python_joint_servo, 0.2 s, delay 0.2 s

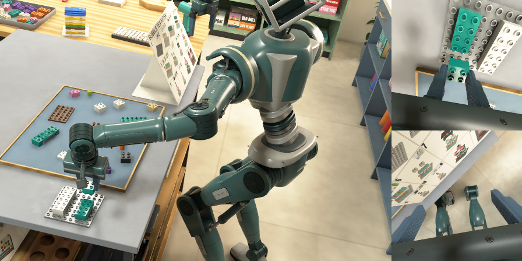R joints 115 26 -91 99 -66 96 -106, 411 -67 249, 0 0 -100, 0 -100 0, 110. L joints 80 119 -94 69 -66 85 -109, 119 704 66, 15 -22 -96, 83 55 0, 30. Torso joints 318. Base. Camera -687 1328 979, 49 -66 -57, -74 -66 13
right.servo_j([2.013, 0.455, -1.591, 1.721, -1.150, 1.681, -1.856])
right.gripper.move(0.110)
left.servo_j([1.404, 2.083, -1.638, 1.213, -1.159, 1.488, -1.902])
left.gripper.move(0.030)
torso.move(0.318)
base.move(0.000, 0.000, 0.000)

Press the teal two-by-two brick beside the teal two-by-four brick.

left.servo_j([1.409, 2.086, -1.660, 1.212, -1.159, 1.481, -1.952])
left.gripper.move(0.019)
